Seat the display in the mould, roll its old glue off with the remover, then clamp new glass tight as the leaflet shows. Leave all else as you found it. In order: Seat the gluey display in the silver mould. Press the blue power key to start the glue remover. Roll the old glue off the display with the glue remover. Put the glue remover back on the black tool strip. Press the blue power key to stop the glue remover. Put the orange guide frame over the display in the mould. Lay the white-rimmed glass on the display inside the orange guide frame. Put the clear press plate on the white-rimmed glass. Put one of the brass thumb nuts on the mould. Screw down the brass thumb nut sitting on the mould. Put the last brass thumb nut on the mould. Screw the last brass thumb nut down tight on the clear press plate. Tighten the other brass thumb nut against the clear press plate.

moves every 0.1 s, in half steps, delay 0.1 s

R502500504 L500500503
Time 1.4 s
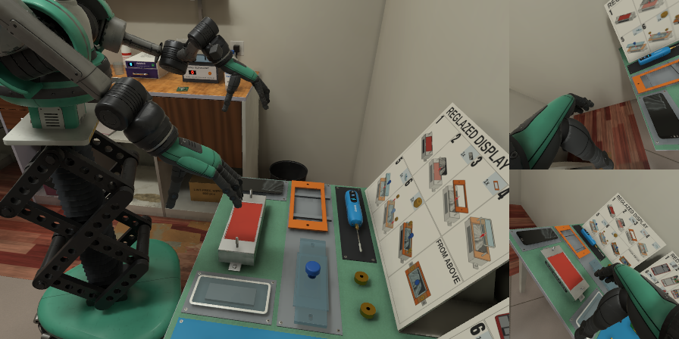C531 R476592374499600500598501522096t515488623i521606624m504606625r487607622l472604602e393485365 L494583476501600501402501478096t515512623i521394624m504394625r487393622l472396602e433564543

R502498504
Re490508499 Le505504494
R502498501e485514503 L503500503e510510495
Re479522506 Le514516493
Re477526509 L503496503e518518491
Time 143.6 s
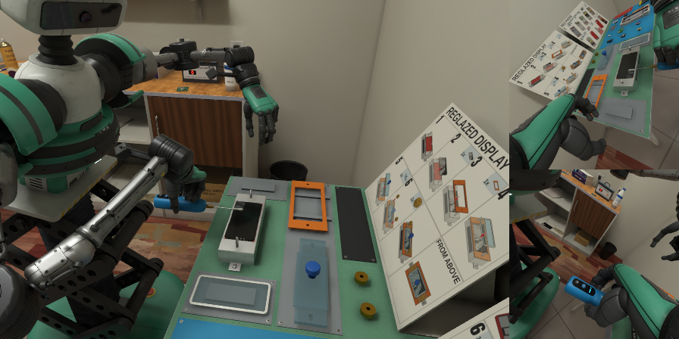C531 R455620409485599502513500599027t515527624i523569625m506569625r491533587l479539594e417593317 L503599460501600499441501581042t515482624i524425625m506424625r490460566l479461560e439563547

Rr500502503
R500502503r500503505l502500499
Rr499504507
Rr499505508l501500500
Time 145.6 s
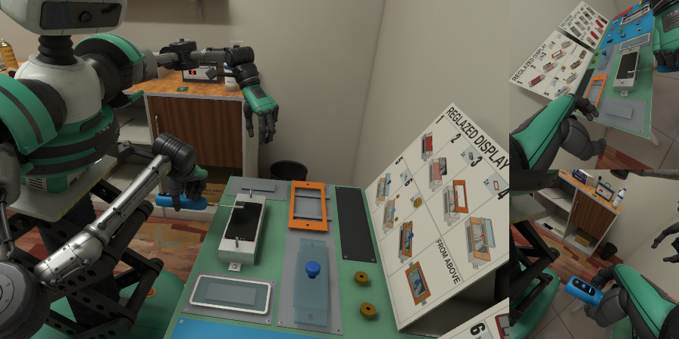C531 R455621411485599502513500599027t515527624i523569625m506569625r491533586l479538593e419594318 L503599460501600499441501581042t515482624i524425625m506424625r490460566l479461560e439563547

Rr499506509
hold
R499502502r499506509
R500502503
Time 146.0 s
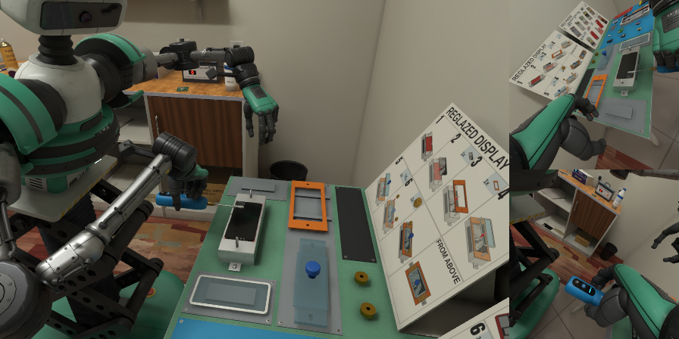C531 R455620412484599502513500599027t515527624i523569625m506569625r491533586l479539593e419594319 L503599460501600499441501581042t515482624i524425625m506424625r490460566l479461560e439563547

hold
R500500503
hold
R500502503
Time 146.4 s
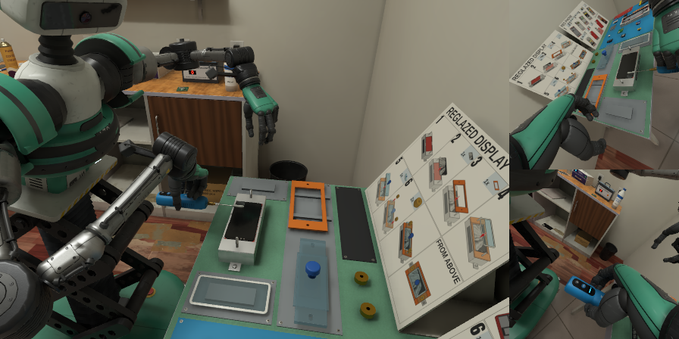C531 R455620412485599502513500599027t515527624i523569625m506569625r491533586l479539594e420594319 L503599460501600499441501581042t515482624i524425625m506424625r490460566l479461560e439563547

R500502503
hold
hold
R500502503
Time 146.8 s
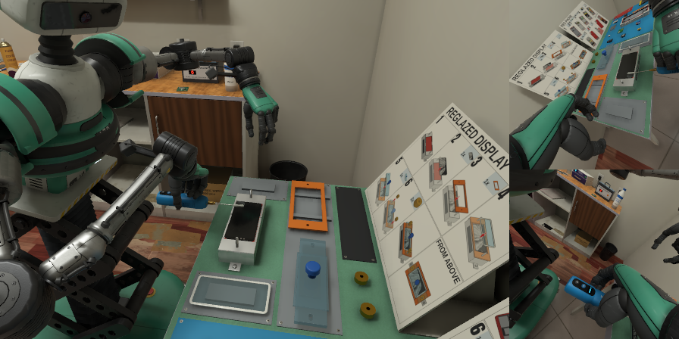C531 R455621413485599502513500599027t515527624i523569625m506569625r491533586l479539593e420595319 L503599460501600499441501581042t515482624i524425625m506424625r490460566l479461560e439563547

hold
R500500503
R499500502
hold
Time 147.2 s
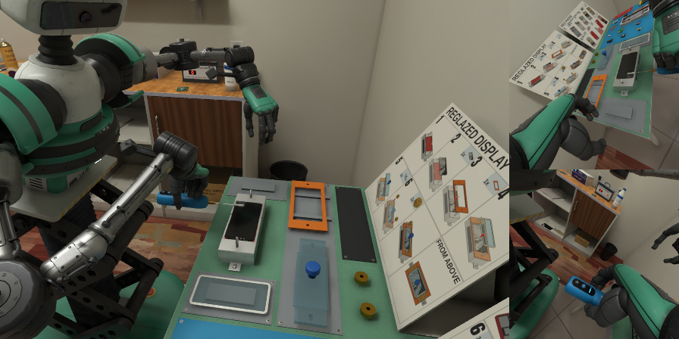C531 R456620413485599502513500599027t515527624i523569625m506569625r491533586l479539593e420595320 L503599460501600499441501581042t515482624i524425625m506424625r490460566l479461560e439563547

R500502503
R500502503
R500502503
R499500504
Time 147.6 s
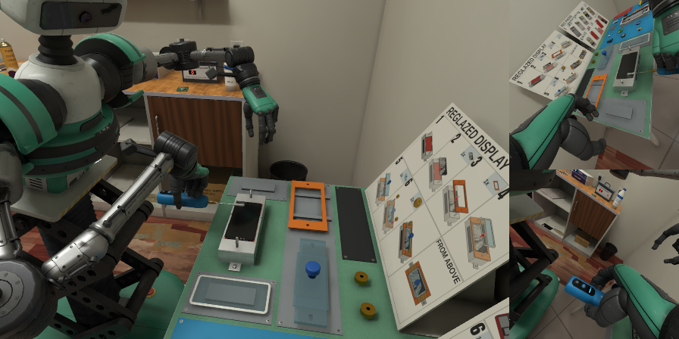C531 R456621413485599502513500599027t515527624i523569625m506569625r491533586l479539593e421595320 L503599460501600499441501581042t515482624i524425625m506424625r490460566l479461560e439563547

hold
hold
R500502503
hold
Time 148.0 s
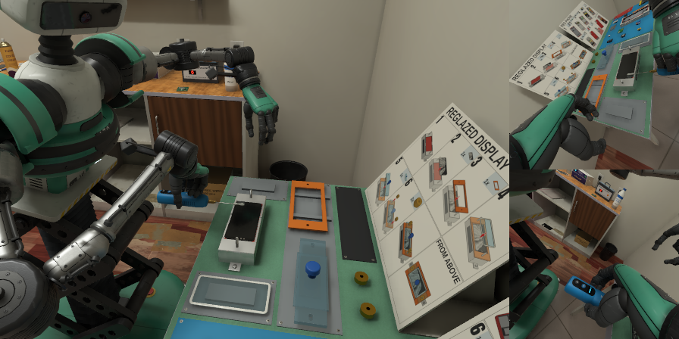C531 R455620414485599502513500599027t515527624i523569625m506569625r491533586l479539593e421595320 L503599460501600499441501581042t515482624i524425625m506424625r490460566l479461560e439563547

R500500503
hold
R500500503
hold
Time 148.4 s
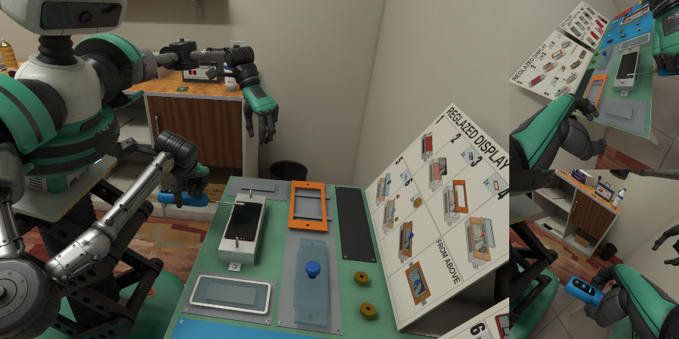C531 R456620414485599502513500599027t515527624i523569625m506569625r491533586l479539594e421595321 L503599460501600499441501581042t515482624i524425625m506424625r490460566l479461560e439563547

R500502503
hold
R500502503
hold
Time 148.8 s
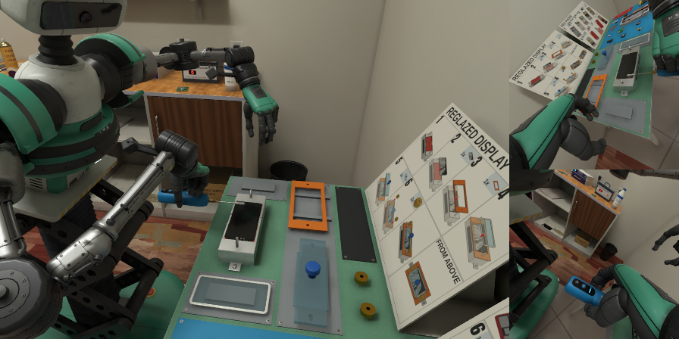C531 R456621415485599502513500599027t515527624i523569625m506569625r491533586l479539593e422595321 L503599460501600499441501581042t515482624i524425625m506424625r490460566l479461560e439563547

R500500503
hold
R500502503
hold
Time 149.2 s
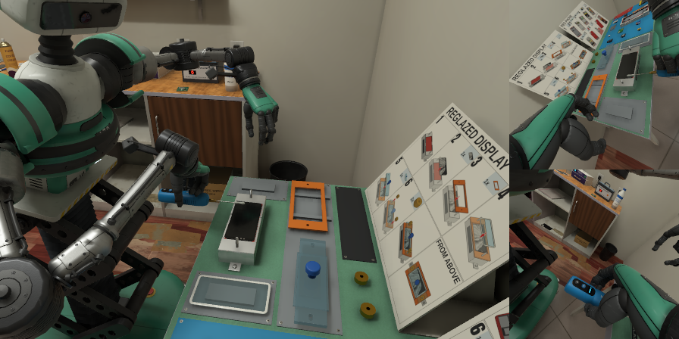C531 R456620415485599502513500599027t515527624i523569625m506569625r491533586l479539594e422596321 L503599460501600499441501581042t515482624i524425625m506424625r490460566l479461560e439563547

R499502502
R499500502
Re503496497
hold
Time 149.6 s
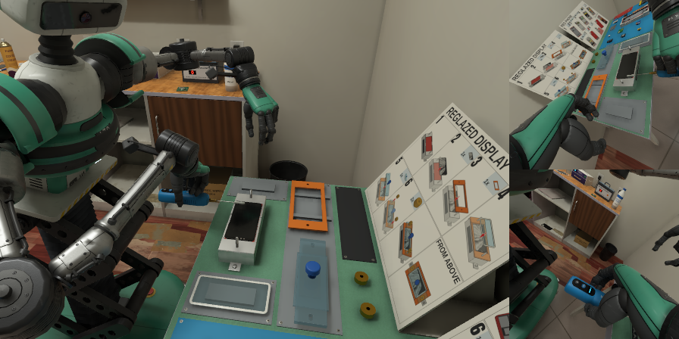C531 R456620416485599502513500599027t515527624i523569625m506569625r491533586l479539593e422595321 L503599460501600499441501581042t515482624i524425625m506424625r490460566l479461560e439564547

hold
hold
hold
R499502502
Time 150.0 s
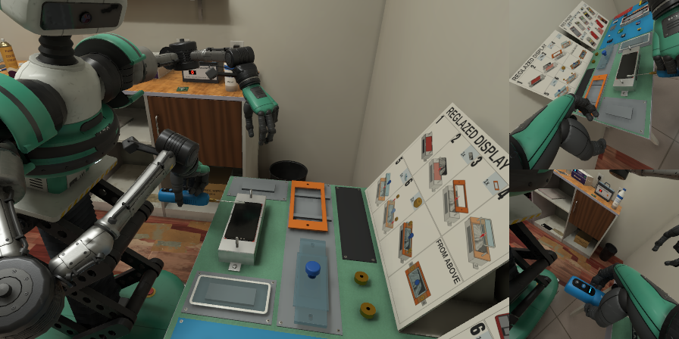C531 R456620416485599502513500599027t515527624i523569625m506569625r491533586l479539594e423595321 L503599460501600499441501581042t515482624i524425625m506424625r490460566l479461560e439564547

R500502503
hold
R500500503
hold
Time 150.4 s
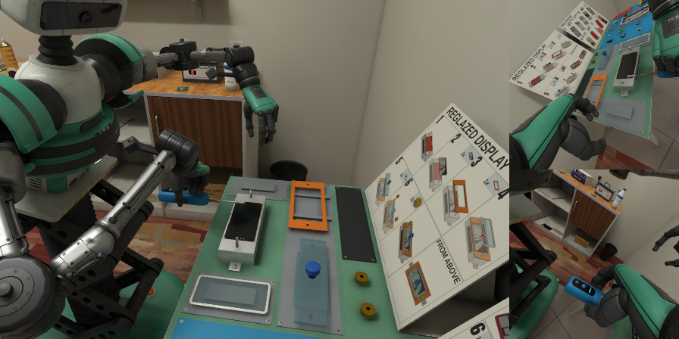C531 R456621416485599502513500599027t515527624i523569625m506569625r491533586l479539593e423595321 L503599460501600499441501581042t515482624i524425625m506424625r490460566l479461560e439564547

R500502503
R500502503
hold
R500500503
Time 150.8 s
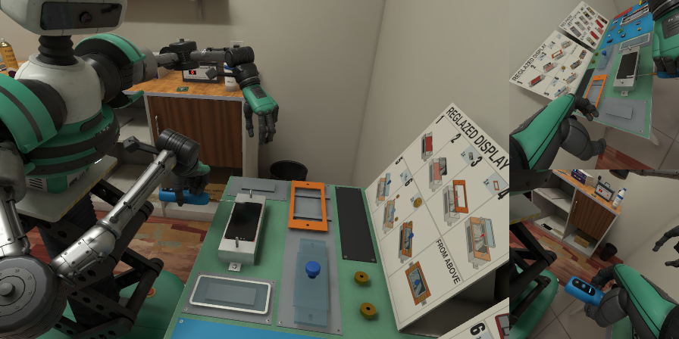C531 R456621416485599502513500599027t515527624i523569625m506569625r491533586l479539593e423595322 L503599460501600499441501581042t515482624i524425625m506424625r490460566l479461560e439564547

hold
R500502503
R500502503
hold
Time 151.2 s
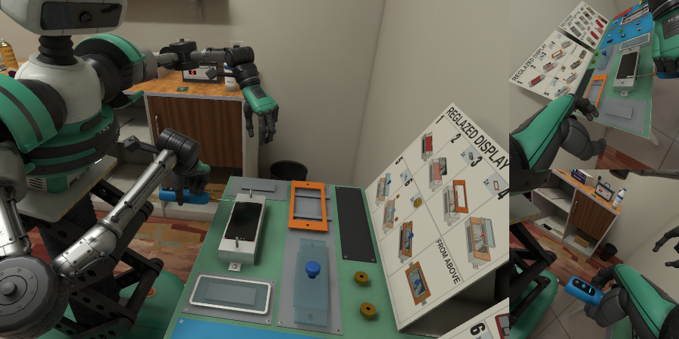C531 R456621417485599502513500599027t515527624i523569625m506569625r491533586l479539593e424595322 L503599460501600499441501581042t515482624i524425625m506424625r490460566l479461560e439564547

R500500503
hold
hold
R499502502
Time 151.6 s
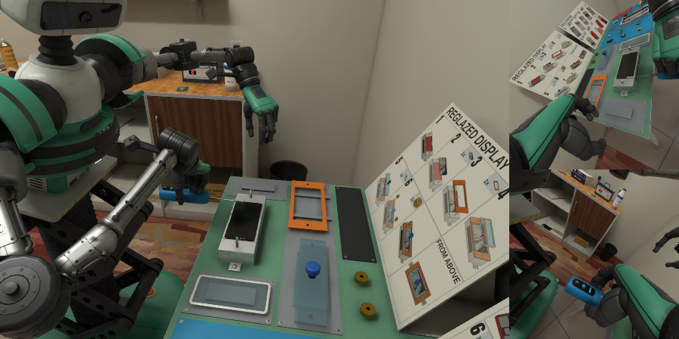C531 R456620417485599502513500599027t515527624i523569625m506569625r491533586l479539594e424595322 L503599460501600499441501581042t515482624i524425625m506424625r490460566l479461560e439564547

R500502503
hold
hold
hold
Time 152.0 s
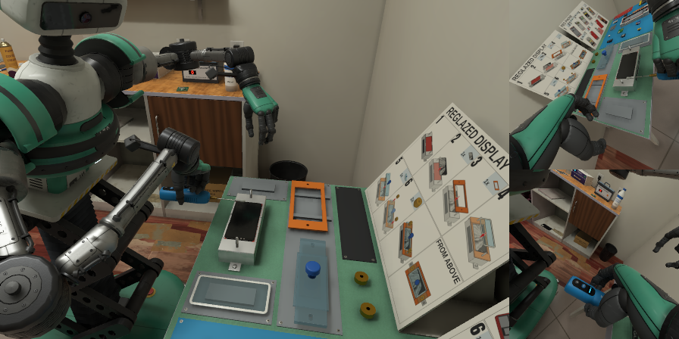C531 R456621418485599502513500599027t515527624i523569625m506569625r491533586l479539594e424596322 L503599460501600499441501581042t515482624i524425625m506424625r490460566l479461560e439564547

Rr500502503
Rr500502505
Rr500503506
Rr499505508
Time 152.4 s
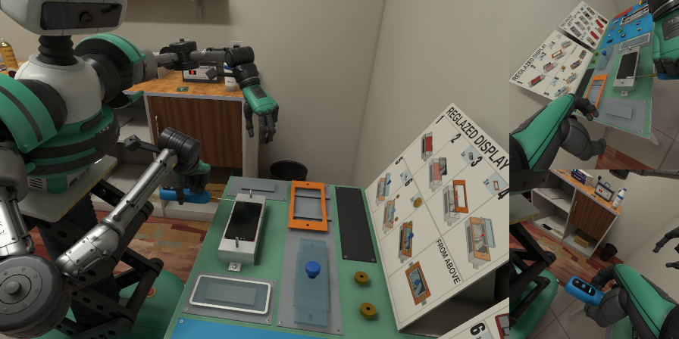C531 R456621418485599502513500599027t515527624i523569625m506568625r491532586l479539593e424596322 L503599460501600499441501581042t515482624i524425625m506424625r490460566l479461560e439564547

Rr499506509
Rr498506509
hold
hold
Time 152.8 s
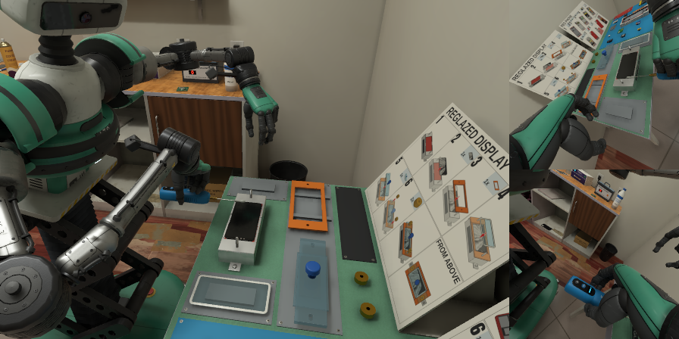C531 R456621418485599502513500599027t515527624i523569625m506569625r490533586l479539593e424596322 L503599460501600499441501581042t515482624i524425625m506424625r490460566l479461560e439564547

hold
hold
hold
hold
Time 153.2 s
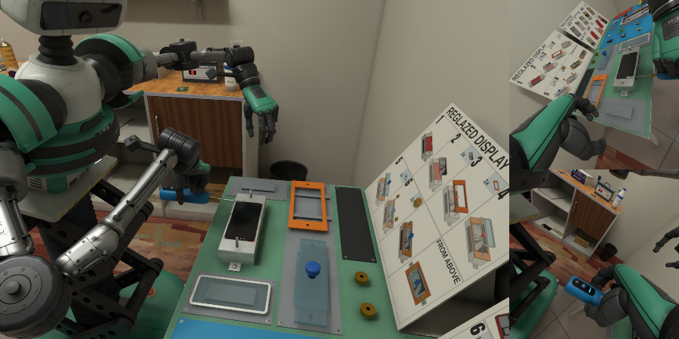C531 R456621418485599502513500599027t515527624i523569625m506569625r489533586l479539594e424596322 L503599460501600499441501581042t515482624i524425625m506424625r490460566l479461560e439564547

R499500502500500506500
R500500503
R500500503
R500500503
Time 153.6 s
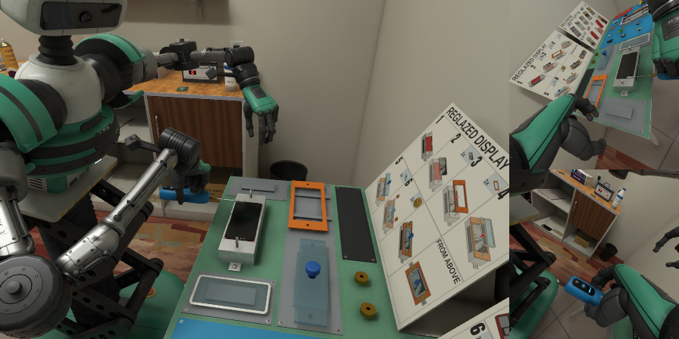C531 R456620418484599502513500599027t515527624i523569625m506569625r489533586l479539593e425596323 L503599460501600499441501581042t515482624i524425625m506424625r490460566l479461560e439564547

hold
R500500503
R500502503
R500502503
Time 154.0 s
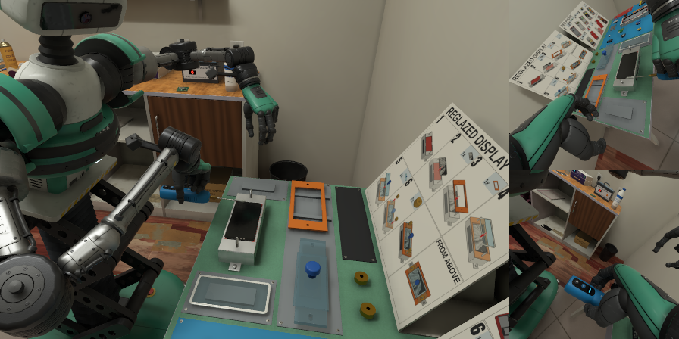C531 R456620418484599502513500599027t515527624i523569625m506569625r489533586l479539594e425596323 L503599460501600499441501581042t515482624i524425625m506424625r490460566l479461560e439564547

R500502503
hold
R499500502
R499500502
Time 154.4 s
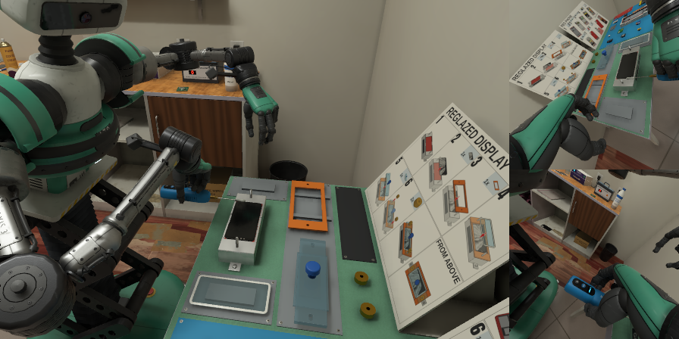C531 R456620419484599502513500599027t515527624i523569625m506569625r489533586l479539594e425596323 L503599460501600499441501581042t515482624i524425625m506424625r490460566l479461560e439564547

hold
hold
hold
hold
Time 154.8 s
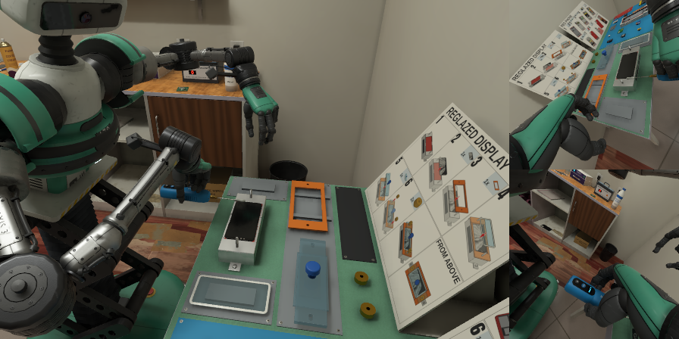C531 R456620419484599502513500599027t515527624i523569625m506569625r489533586l479539594e425596323 L503599460501600499441501581042t515482624i524425625m506424625r490460566l479461560e439564547

hold
hold
hold
hold
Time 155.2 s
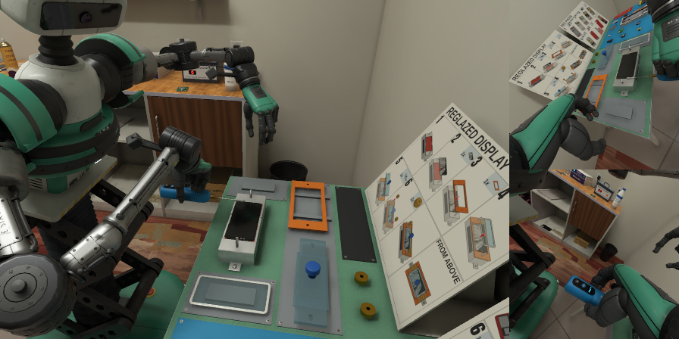C531 R456620419484599502513500599027t515527624i523569625m506569625r489533586l479539594e425596323 L503599460501600499441501581042t515482624i524425625m506424625r490460566l479461560e439564547

hold
hold
hold
hold
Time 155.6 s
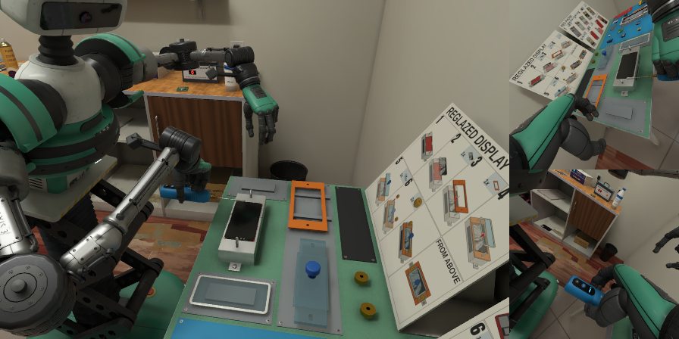C531 R456620419484599502513500599027t515527624i523569625m506569625r489533586l479539594e425596323 L503599460501600499441501581042t515482624i524425625m506424625r490460566l479461560e439564547

hold
R500486500
R500472497
R494466482502500504500
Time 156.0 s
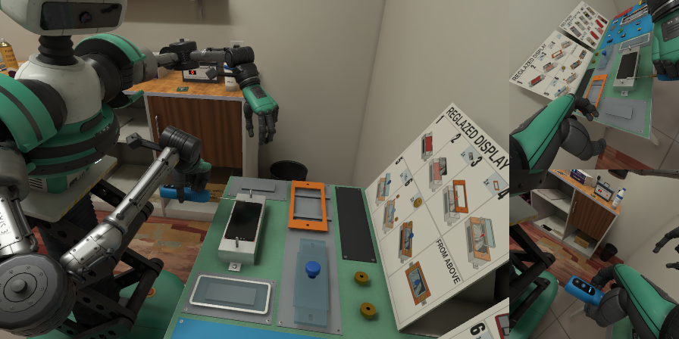C531 R456619419483599502513500599027t516527624i523569625m506569625r489533588l479539594e426595324 L503599460501600499441501581042t515482624i524425625m506424625r490460566l479461560e439564547

R491470464
R489486451r502499497
R489500451500500503500t505526491r502496494
R493512468r503495492
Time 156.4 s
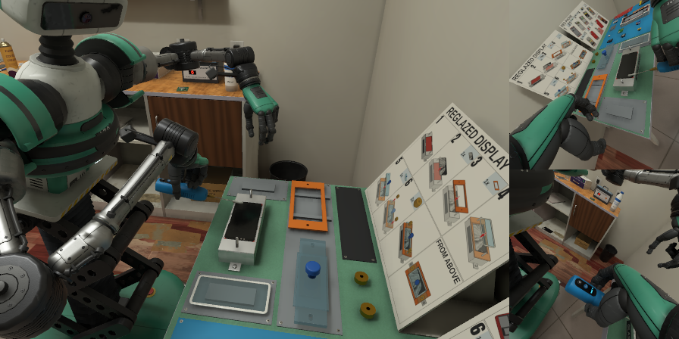C531 R455614412482598503513500599027t515527624i523568625m506569625r490535589l479539594e420592318 L503599460501600499441501581042t515482624i524425625m506424625r490460566l479461560e439564547

R498516487r503496494
R498516499r501499498
R500514500r499502503
R500512500
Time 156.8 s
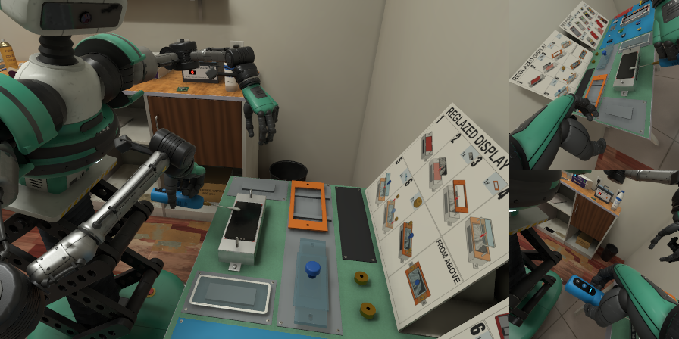C531 R454617409481598503513500599026t516527624i523568625m506568624r493531583l479539593e418592316 L503599461501600499441501581042t515482624i524425625m506424625r490460566l479461560e439564547

R500512500
R500512500r498503505
R500510500r498505509
R500508500r498506509l502499501
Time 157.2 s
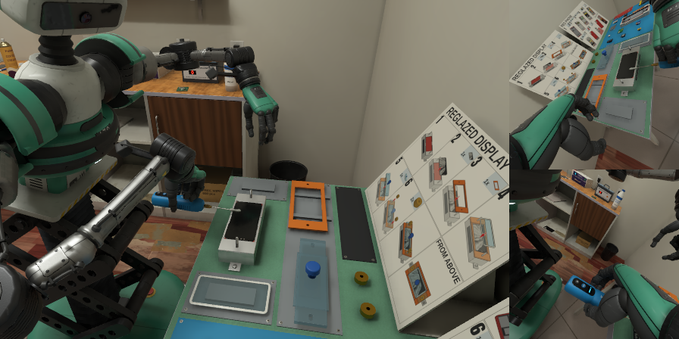C531 R454620409482598503513500599027t516527624i523568625m506568624r491532585l479539593e417593316 L503599460501600499441501581042t515482624i524425625m506424625r490460566l479461560e439564547

Rr499506509
Rr499506509
Rr500506509
hold
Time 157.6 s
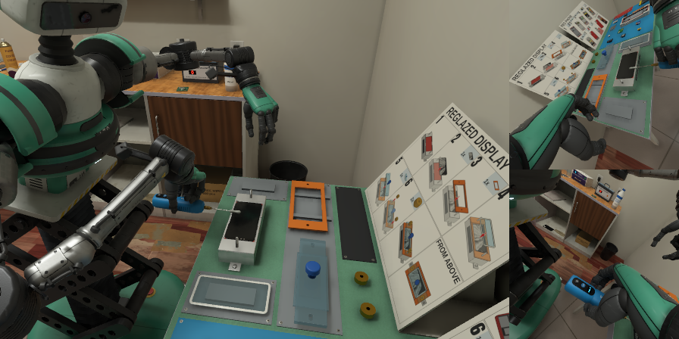C531 R454620409483599502513500599027t516527624i523569625m506568624r489532586l480538594e417593316 L503599460501600499441501581042t515482624i524425625m506424625r490460566l479461560e439564547

R497502500500498506500
hold
hold
R500502500
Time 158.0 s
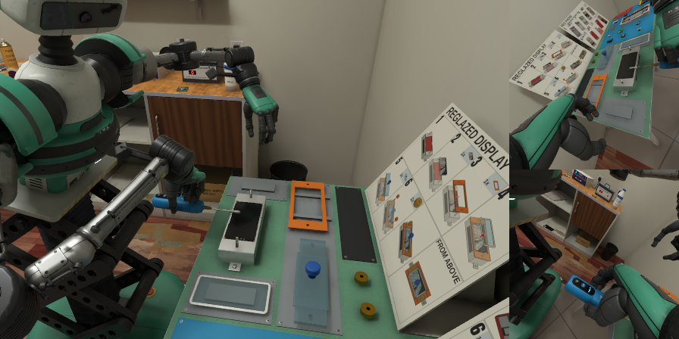C531 R454620409483598502513500599027t516527624i523569625m506568624r490532586l480537594e417593316 L503599460501600499441501581042t515482624i524425625m506424625r490460566l479461560e439564547

hold
hold
hold
hold
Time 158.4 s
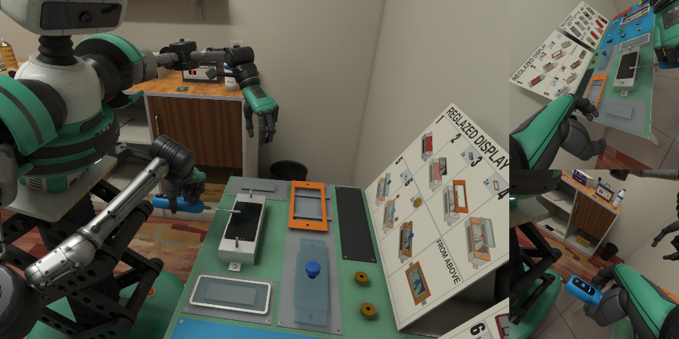C531 R454620409483598502513500599027t516527624i523569625m506568624r490532586l480537594e417593316 L503599460501600499441501581042t515482624i524425625m506424625r490460566l479461560e439564547

hold
hold
hold
hold
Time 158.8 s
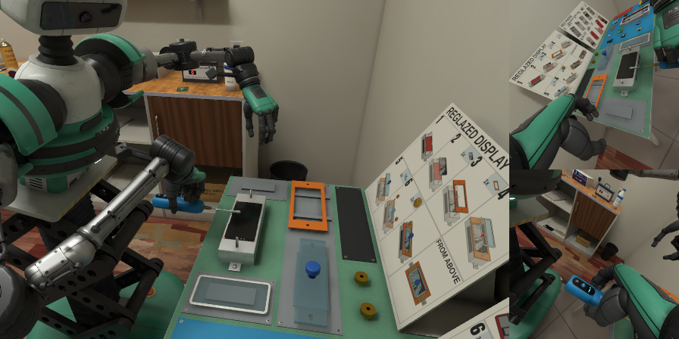C531 R454620409483598502513500599027t516527624i523569625m506568624r490532586l480537594e417593316 L503599460501600499441501581042t515482624i524425625m506424625r490460566l479461560e439564547

hold
hold
hold
hold
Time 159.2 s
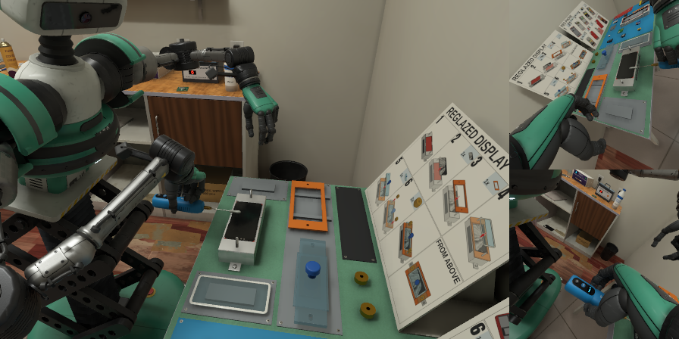C531 R454620409483598502513500599027t516527624i523569625m506568624r490532586l480537594e417593316 L503599460501600499441501581042t515482624i524425625m506424625r490460566l479461560e439564547

hold
hold
hold
hold
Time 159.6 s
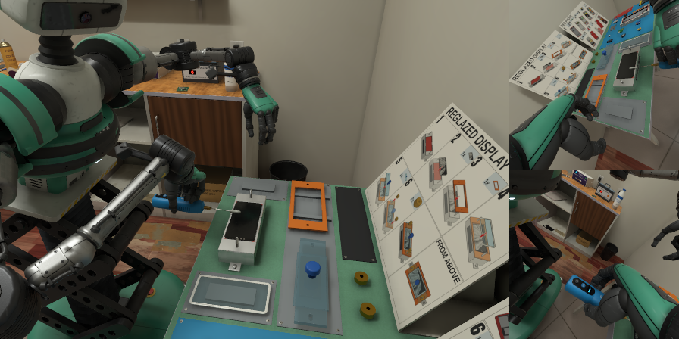C531 R454620409483598502513500599027t516527624i523569625m506568624r490532586l480537594e417593316 L503599460501600499441501581042t515482624i524425625m506424625r490460566l479461560e439564547

R499502502
R500502503500500503500
hold
R499500504
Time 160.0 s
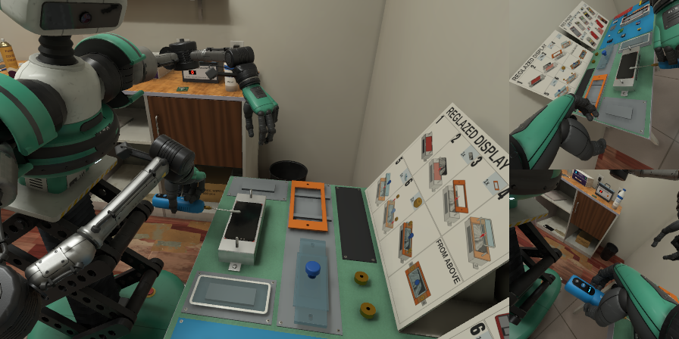C531 R454620409484599502513500599027t516527624i523569625m506568624r490532586l480538594e417593316 L503599460501600499441501581042t515482624i524425625m506424625r490460566l479461560e439564547

hold
R497500503500500503500
R497502503r500503503l500501499
R499502504r500504505
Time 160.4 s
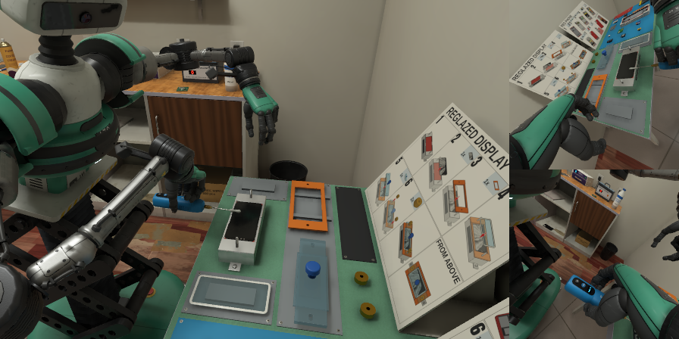C531 R454620409484599502514500599027t516527624i523569625m506568624r490532586l480538594e417593317 L503599460501600499441501581042t515482624i524425625m506424625r490460566l479461560e439564547

Rr500505507
R500500503r500506509
R500500503
R500500503r499506509
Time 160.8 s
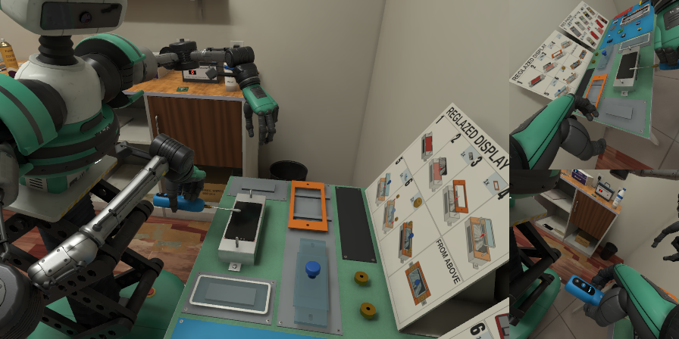C531 R454620410484599502514500599027t516527624i523569625m506568624r492533586l479538593e418594317 L503599460501600499441501581042t515482624i524425625m506424625r490460566l479461560e439564547

R500500503
R500502503
R500502503
R500502503
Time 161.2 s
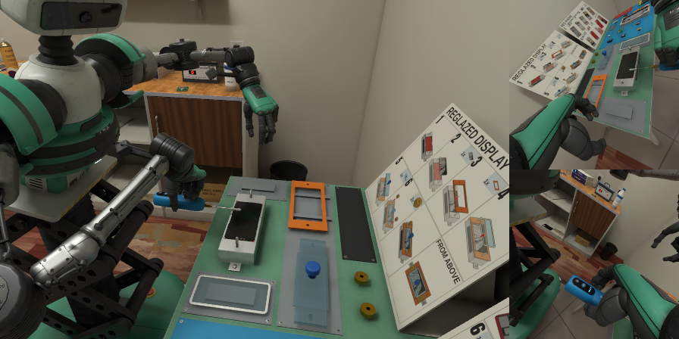C531 R454620411484599502514500599027t516527624i523569625m506568625r492533586l479538593e418594318 L503599460501600499441501581042t515482624i524425625m506424625r490460566l479461560e439564547

hold
R500500503
R500500503
R499502504
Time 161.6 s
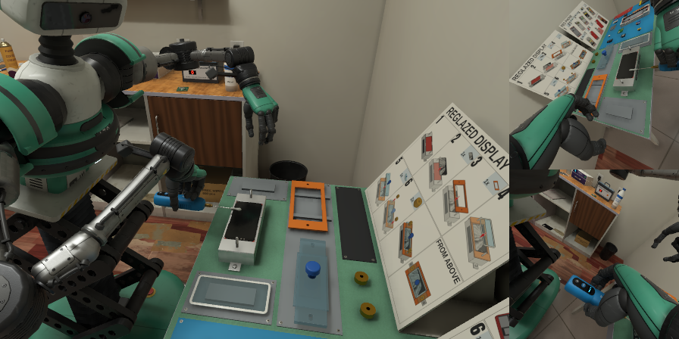C531 R454620411484599502514500599027t516527624i523569625m506568625r492533586l479538593e419594318 L503599460501600499441501581042t515482624i524425625m506424625r490460566l479461560e439564547

hold
hold
R500500503
hold
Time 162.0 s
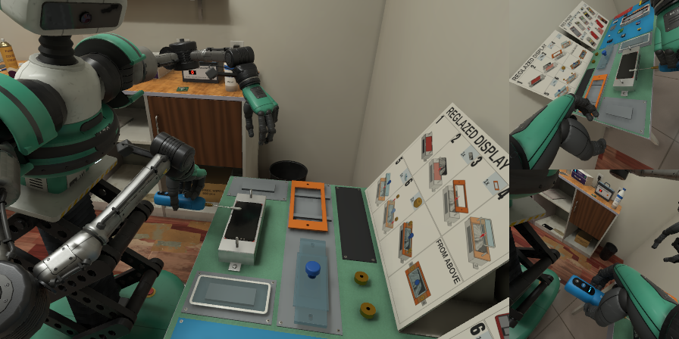C531 R454620412484599502514500599027t516527624i523569625m506568625r492533586l479538593e419594318 L503599460501600499441501581042t515482624i524425625m506424625r490460566l479461560e439564547

R499500504
R499502504
hold
R500502503
